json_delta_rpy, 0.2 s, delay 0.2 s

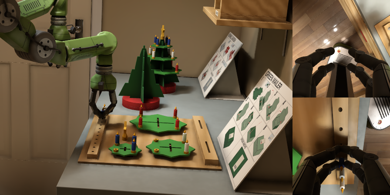R 515 -43 52, 0 0 -100, -85 53 0, 0, tips 18 -6 146, 18 6 146, -18 13 146, -18 -12 146. L 440 201 194, -1 1 -100, 35 -94 -1, 26, tips 18 21 146, 18 -21 147, -18 -21 147, -18 21 147. Base. Camera -269 -1545 578, 52 81 -26, 85 -53 6

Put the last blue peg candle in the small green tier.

{"right": {"position": {"x": -6.2, "y": -27.6, "z": 14.5}, "rotation": {"roll": 0.0, "pitch": 0.0, "yaw": -2.5}}}
